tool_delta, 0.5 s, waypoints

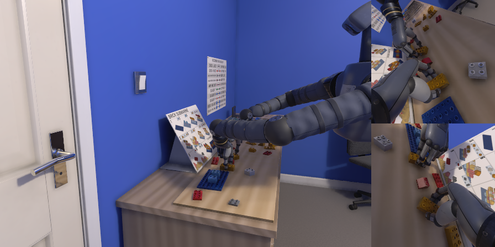R 242 410 1306, 0 100 0, -85 0 -53, 25, tips 16 26 124, 23 66 126, 7 66 125, -10 43 56, -22 42 51. L 187 410 1139, 0 100 0, -40 0 -92, 26, tips 15 -27 124, 24 -67 125, 6 -67 125, -10 -40 64, -21 -39 57. Base. Camera 440, 0 18 98, 100 1 0

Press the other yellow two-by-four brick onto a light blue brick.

R500500499500500500485t502538484i499479492m498482492r500499500l501500500 L500500499500500500485t504462484i497519493m499520491r500499495l500499495 B500500500
